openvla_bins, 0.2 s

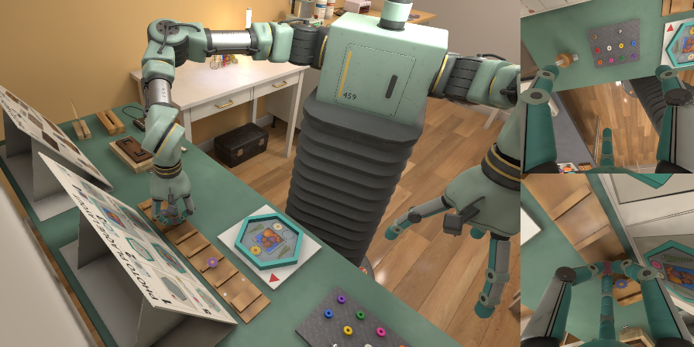R -216 110 811, -8 77 63, -96 -22 16, 13, tips 0 -14 146, 13 7 146, -14 8 146. L 276 117 467, -8 77 63, -90 -33 29, 142, tips 0 82 147, 71 -41 147, -71 -41 147. Base. Camera 654, 8 -77 -63

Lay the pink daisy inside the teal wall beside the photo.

156 124 123 128 128 128 0 128 128 128 128 128 128 128 128 128 128 128 128 128 128 128 255 128 128 128 128 128 128 128 128 128 128 128 128
